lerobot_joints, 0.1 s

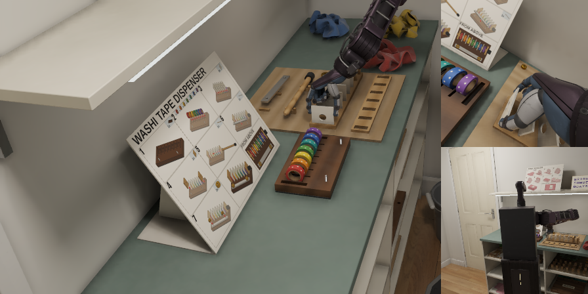R joints 85 54 -111 114 34 -56 106, 518 -167 56, 8 25 -97, 95 -30 0, 37, tips 12 5 105, 13 72 106, 6 36 57, -8 34 51, -17 33 46. Torso joints 661. Base. Camera 530 1129 785, 18 -83 -53, -98 -12 -14
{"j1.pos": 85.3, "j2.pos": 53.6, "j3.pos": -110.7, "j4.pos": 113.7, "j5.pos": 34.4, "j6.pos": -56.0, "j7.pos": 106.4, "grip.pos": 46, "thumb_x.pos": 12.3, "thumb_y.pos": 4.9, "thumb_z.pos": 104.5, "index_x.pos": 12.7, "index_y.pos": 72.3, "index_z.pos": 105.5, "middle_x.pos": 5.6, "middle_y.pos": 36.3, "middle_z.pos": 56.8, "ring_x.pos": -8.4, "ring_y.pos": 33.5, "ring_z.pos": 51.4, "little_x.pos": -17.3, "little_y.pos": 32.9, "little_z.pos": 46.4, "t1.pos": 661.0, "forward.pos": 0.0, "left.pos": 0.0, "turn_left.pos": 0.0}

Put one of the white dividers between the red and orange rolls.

{"j1.pos": 86.7, "j2.pos": 54.1, "j3.pos": -110.2, "j4.pos": 114.6, "j5.pos": 36.2, "j6.pos": -56.8, "j7.pos": 105.2, "grip.pos": 27, "thumb_x.pos": 12.7, "thumb_y.pos": 20.0, "thumb_z.pos": 103.6, "index_x.pos": 13.7, "index_y.pos": 57.5, "index_z.pos": 104.4, "middle_x.pos": 5.6, "middle_y.pos": 36.3, "middle_z.pos": 54.8, "ring_x.pos": -8.4, "ring_y.pos": 33.6, "ring_z.pos": 49.7, "little_x.pos": -17.5, "little_y.pos": 32.9, "little_z.pos": 45.3, "t1.pos": 661.0, "forward.pos": 0.0, "left.pos": 0.1, "turn_left.pos": 0.0}
